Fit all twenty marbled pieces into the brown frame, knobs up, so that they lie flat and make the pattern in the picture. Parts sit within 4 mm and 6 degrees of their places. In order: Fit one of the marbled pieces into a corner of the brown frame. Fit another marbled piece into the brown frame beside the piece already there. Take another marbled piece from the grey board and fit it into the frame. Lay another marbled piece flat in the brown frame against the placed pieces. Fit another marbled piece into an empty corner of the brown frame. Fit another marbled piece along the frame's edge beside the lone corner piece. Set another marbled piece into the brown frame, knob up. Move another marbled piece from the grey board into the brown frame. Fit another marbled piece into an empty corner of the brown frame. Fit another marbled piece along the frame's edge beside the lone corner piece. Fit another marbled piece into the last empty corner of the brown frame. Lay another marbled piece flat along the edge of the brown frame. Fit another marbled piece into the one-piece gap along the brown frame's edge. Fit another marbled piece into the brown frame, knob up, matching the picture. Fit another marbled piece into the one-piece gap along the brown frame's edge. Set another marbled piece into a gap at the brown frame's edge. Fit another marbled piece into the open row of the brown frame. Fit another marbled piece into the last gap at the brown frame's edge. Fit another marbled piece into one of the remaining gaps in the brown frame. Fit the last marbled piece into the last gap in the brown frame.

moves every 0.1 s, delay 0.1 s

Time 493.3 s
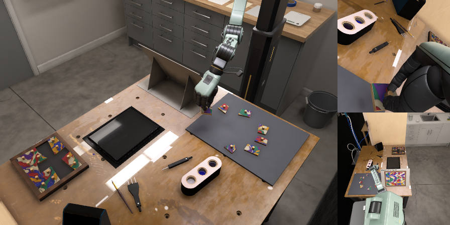C544 R537719487500600500430501429002t519539648i522567650m508553586r487549578e582683590

R443481515500498500500
R443484518500498500500
R444486522499498501500
R445487526499498501500
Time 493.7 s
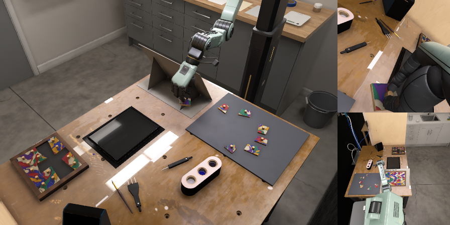C544 R512711494501600500432500426002t519539648i522567650m508553586r487549578e568677592

R447489529500498500500
R448490532500498500500
R449492535
R451493537500498500500
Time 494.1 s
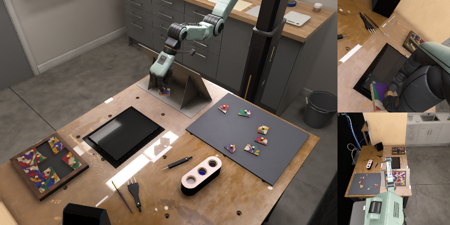C544 R488707508500600500435500424002t519539648i522567650m508553586r487549578e555673599

R454494540
R456496544500499500500
R459497547500498501500
R461497548
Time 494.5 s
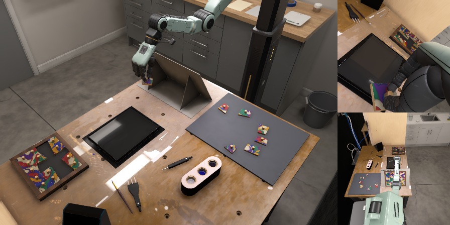C544 R467704526500600500437500423002t519539648i522567650m508553586r487549578e544671609

R465500550500499500500
R467501552
R470502554500499500500
R473503556500498500500
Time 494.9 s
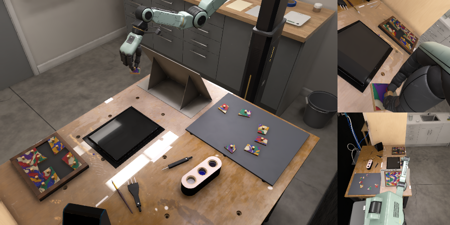C544 R451704549500600500438500421002t519539648i522567650m508553586r487549578e536672621

R478504558
R481505559
R485507559
R489509560
